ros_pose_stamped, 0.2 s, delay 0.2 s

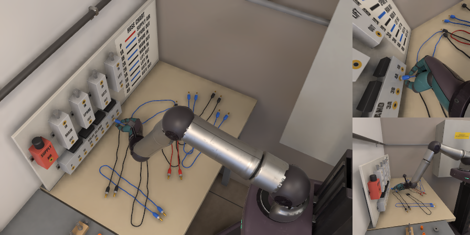R 703 -271 59, 89 -24 -39, -33 -92 -21, 8, tips 15 30 124, 15 63 125, 7 43 74, -10 40 66, -21 39 60. Base. Camera 245 507 1280, 16 -57 -80, -96 -27 0
pose: {position: {x: 0.7033, y: -0.2709, z: 0.0586}, orientation: {x: 0.808, y: -0.200, z: 0.554, w: 0.009}}
gripper: {position: 0.0075}
thumb: {thumb_x: 0.0150, thumb_y: 0.0303, thumb_z: 0.1244}
index: {index_x: 0.0153, index_y: 0.0627, index_z: 0.1251}
middle: {middle_x: 0.0066, middle_y: 0.0431, middle_z: 0.0743}
ring: {ring_x: -0.0099, ring_y: 0.0403, ring_z: 0.0662}
little: {little_x: -0.0214, little_y: 0.0391, little_z: 0.0598}
base: {forward: 0.0000, left: 0.0000, turn_left: 0.000}

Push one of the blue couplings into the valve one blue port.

pose: {position: {x: 0.7001, y: -0.2710, z: 0.0595}, orientation: {x: 0.808, y: -0.200, z: 0.554, w: 0.009}}
gripper: {position: 0.0029}
thumb: {thumb_x: 0.0150, thumb_y: 0.0355, thumb_z: 0.1244}
index: {index_x: 0.0153, index_y: 0.0587, index_z: 0.1251}
middle: {middle_x: 0.0066, middle_y: 0.0431, middle_z: 0.0742}
ring: {ring_x: -0.0100, ring_y: 0.0403, ring_z: 0.0663}
little: {little_x: -0.0212, little_y: 0.0391, little_z: 0.0598}
base: {forward: 0.0002, left: 0.0000, turn_left: 0.000}
